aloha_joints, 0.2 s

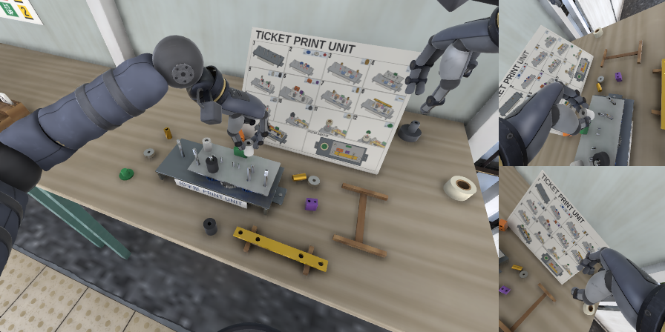R joints 115 69 -85 121 81 -89 56, 485 -298 1135, 0 0 -100, 100 -9 0, 36, tips 15 21 125, 23 72 125, 6 73 125, -10 40 66, -21 39 59. L joints 74 30 -64 104 79 -72 0, 513 -8 999, 1 0 -100, -36 93 0, 13, tips 16 -31 124, 24 -60 125, 6 -59 125, -10 -43 56, -22 -42 51. Torso joints 665. Base. Head 0 50. Camera 138 -12 1374, 64 1 -77, 0 -100 -1
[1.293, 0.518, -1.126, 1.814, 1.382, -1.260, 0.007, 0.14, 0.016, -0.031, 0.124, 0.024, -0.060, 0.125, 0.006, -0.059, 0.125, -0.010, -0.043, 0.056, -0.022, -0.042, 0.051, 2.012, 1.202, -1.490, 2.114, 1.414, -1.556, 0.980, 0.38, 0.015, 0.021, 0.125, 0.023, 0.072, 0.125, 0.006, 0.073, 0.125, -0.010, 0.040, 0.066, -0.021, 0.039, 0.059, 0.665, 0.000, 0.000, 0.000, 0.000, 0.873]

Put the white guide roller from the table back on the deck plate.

[1.258, 0.512, -1.147, 1.839, 1.347, -1.237, 0.032, 0.01, 0.016, -0.047, 0.119, 0.023, -0.053, 0.123, 0.006, -0.050, 0.121, -0.010, -0.043, 0.056, -0.021, -0.041, 0.051, 2.012, 1.201, -1.490, 2.115, 1.414, -1.556, 0.981, 0.38, 0.015, 0.021, 0.124, 0.023, 0.072, 0.125, 0.006, 0.073, 0.125, -0.010, 0.040, 0.066, -0.021, 0.039, 0.059, 0.665, 0.000, 0.000, 0.000, 0.000, 0.873]
